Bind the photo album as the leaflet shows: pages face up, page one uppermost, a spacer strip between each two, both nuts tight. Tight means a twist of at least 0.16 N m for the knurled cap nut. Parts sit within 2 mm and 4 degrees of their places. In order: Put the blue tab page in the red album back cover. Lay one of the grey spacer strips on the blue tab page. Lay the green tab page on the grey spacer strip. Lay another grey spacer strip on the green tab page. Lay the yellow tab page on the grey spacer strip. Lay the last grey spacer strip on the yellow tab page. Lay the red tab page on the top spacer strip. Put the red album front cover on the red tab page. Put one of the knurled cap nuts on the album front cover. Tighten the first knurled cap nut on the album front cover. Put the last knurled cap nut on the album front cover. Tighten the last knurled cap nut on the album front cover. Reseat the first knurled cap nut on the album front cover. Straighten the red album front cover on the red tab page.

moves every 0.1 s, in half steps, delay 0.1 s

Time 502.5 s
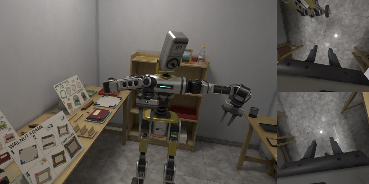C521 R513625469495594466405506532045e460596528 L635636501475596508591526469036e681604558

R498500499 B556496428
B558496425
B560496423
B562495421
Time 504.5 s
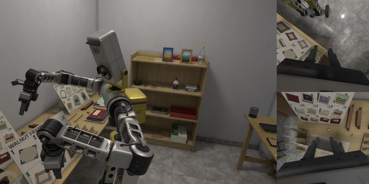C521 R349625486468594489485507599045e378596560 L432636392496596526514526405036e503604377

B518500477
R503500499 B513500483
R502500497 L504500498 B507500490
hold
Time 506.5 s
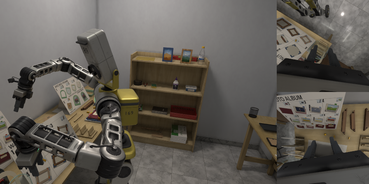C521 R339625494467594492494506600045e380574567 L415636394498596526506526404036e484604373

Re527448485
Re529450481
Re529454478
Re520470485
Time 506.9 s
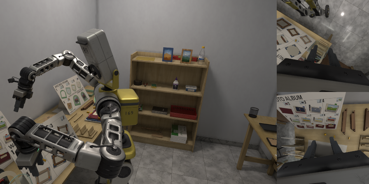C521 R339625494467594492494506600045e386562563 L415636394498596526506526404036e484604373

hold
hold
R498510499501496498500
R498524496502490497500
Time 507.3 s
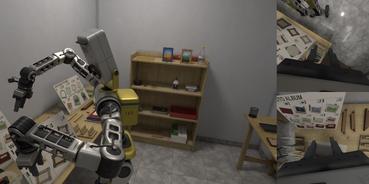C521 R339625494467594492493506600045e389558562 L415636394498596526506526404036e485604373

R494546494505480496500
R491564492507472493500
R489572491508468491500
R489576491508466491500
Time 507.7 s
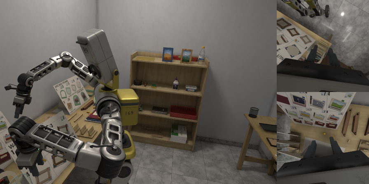C521 R338634493472595491480503598045e385564560 L415636394498596526506526404036e485604373

R491578492508466491500
R491578492508466491500
R491576492508466491500
R492578490507466493500
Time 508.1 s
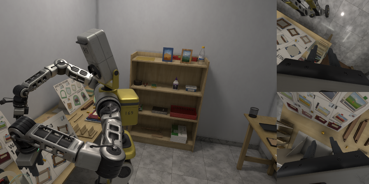C521 R335654491482598491452499588045e378575556 L415636394498596526506526404036e485604373

R496580492507466493500e483554472
R498584496508466491500e487554469
R501586496508466491500
R503588495508466491500
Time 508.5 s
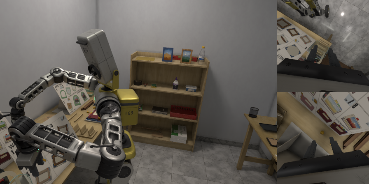C521 R334670489490599494433498574045e374588550 L415636394498596526506526404036e485604373

R505588496508466491500
R506588499507468493500
R506584499504476493500
R503576499502484497500
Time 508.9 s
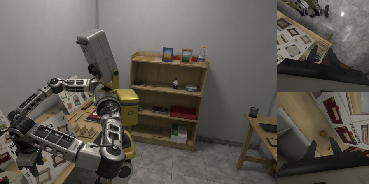C521 R335692488499600499415500553045e373603543 L415636394498596526506526404036e484604373

R500554500503492499500
R500532500
R500514500
hold
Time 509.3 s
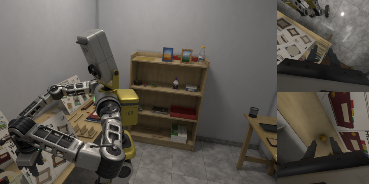C521 R336703488500600501412500548045e374613538 L415636394498596526506526404036e484604373

hold
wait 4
R500506500
R500514500
R501524498498500499500
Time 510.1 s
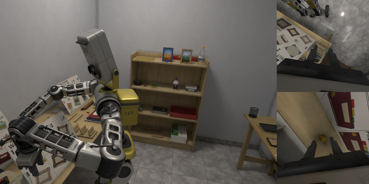C521 R336703488500600500412500548045e375613538 L415636394498596526506526404036e484604373

R501530498
R500526500
R500518500
R500508500
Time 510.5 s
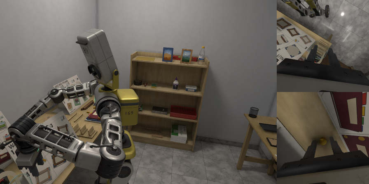C521 R336709488501600500412501548045e376618537 L415636394498596526506526404036e484604373

hold
hold
R499500502500500500460
R499500502500500500460
R500500500500500500460
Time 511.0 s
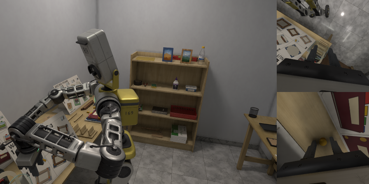C521 R336710488500600500412501548041e376619536 L415636394498596526506526404036e484604373

hold
R500492500
R500476500
R501452503
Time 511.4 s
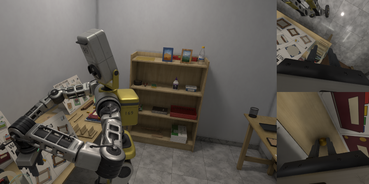C521 R336709488500600500412501548024e376618537 L415636394498596526506526404036e484604373

R502428508500498500500
R504428529500492500500
R509448559500486500500e490442565 Le500500500
R511468584501482498500e494452578
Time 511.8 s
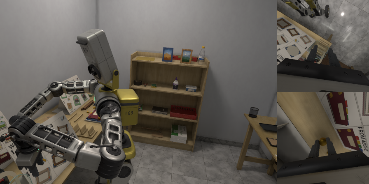C521 R336696491500600500411500546024e373607544 L415636393498596526506526404036e484604373

R513480595499478497500e500476597
R513486603501476498500e510488608
R513488605500476500500e515484599
R515488604500474500500e521488594
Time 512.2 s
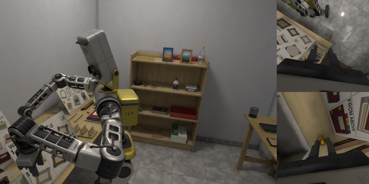C521 R339690512500600500405500531024e373600565 L415636394498596526506526404036e484604373

R516488602501474498500e531502598
R515488604501476498500
R513488603500476500500
R513488603500476500500e548504583
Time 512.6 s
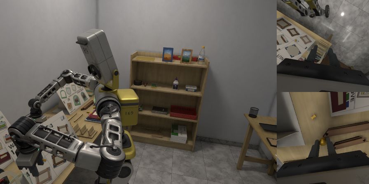C521 R342688535500600500401500512024e380599586 L415636394498596526506526404036e484604373

R515488604501476498500e553512579
R521490601501476498500
R529492597500474500500
R537496592500470500500
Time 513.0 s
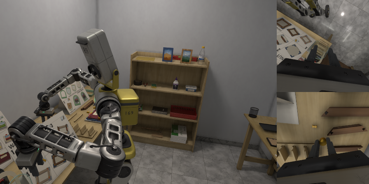C521 R346685558501600499400500493024e392600604 L415636394498596526506526404036e485604373

R549502586500468500500
R559506581503466499500
R566506578503466499500
R571508574500464500500
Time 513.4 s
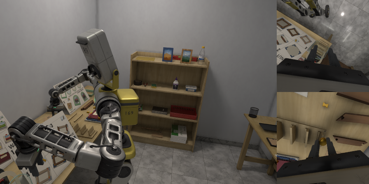C521 R356685577500600500405500469024e409603618 L415636394498596526506526404036e485604373

R574510573500464500500
R572510575501464498500
R572510575501464498500
R574510573501464498500
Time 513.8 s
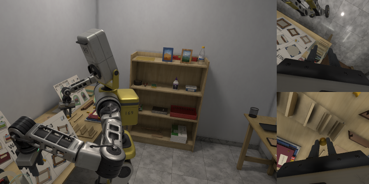C521 R372687594500600500417500444024e432608627 L415636394498596526506526404036e485604373

R574510573501464498500
R572510575500462500500
R572510575500462500500e593504490
R572510572500464500500e582504485
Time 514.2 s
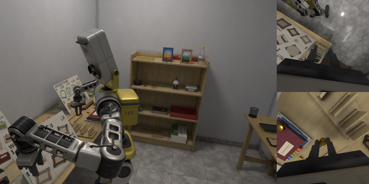C521 R389689610500600500436500423024e454610628 L415636394498596526506526404036e485604373

R567508569500466500500e569496484
R556508557501472498500e552488487
R539506538501480498500e533490491
R520502521500488500500e519500493
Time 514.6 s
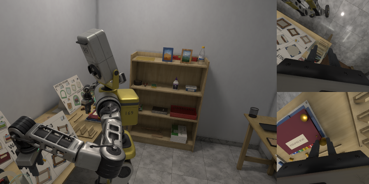C521 R403691625500600500457500410024e470609625 L415636394498596526506526404036e484604373

R506500509500496500500e507502497
hold
hold
hold
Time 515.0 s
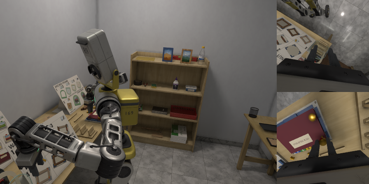C521 R406691628501600500462500408024e472609624 L415636394498596526506526404036e484604373

hold
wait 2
R500508500
R501518503
R501528506
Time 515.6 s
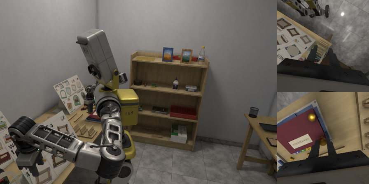C521 R406693628501600500462500408024e472609624 L415636394498596526506526404036e484604373

R501532506
R501528503
R501520503
R500512500
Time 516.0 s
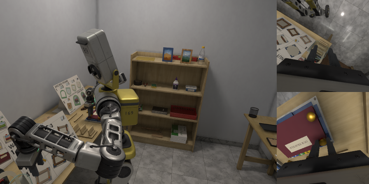C521 R406699629501600500462500408024e469610625 L415636394498596526506526404036e484604373

R500510500
R500506500
R500504500500506500500
R500502500502534501500e507510497
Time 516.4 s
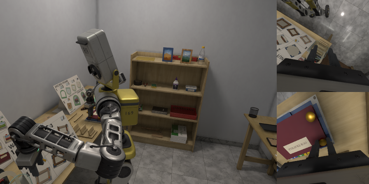C521 R406701629501600500461500408024e468610625 L415636394498596526506526404036e484604373

R500502500502568501500
R500502500500592500500e505518496
R500502500500604500500e509522494
R500502500500608500500
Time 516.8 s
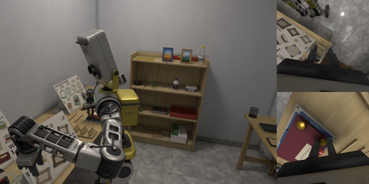C521 R406701629501600500419501442024e470612625 L415636394498596526506526404036e484604373

R500502500500608500500e509520494
R500502500500608500500
R500502500500608500500e510524492
R500502500502608501500e511528491
